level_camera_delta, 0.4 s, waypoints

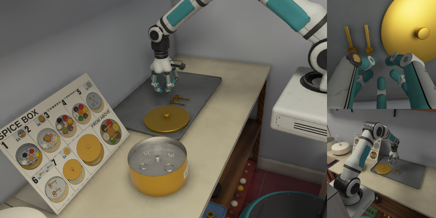R -47 607 1143, 0 100 -1, -100 0 -8, 34, tips 0 -25 147, 24 -7 147, 15 20 147, -15 21 147, -23 -7 147. Base. Camera 708, -5 53 85, 100 9 0

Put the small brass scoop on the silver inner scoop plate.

R502506536500490501501t500500500i500500500m500500500r500500500l500500500 B500500500
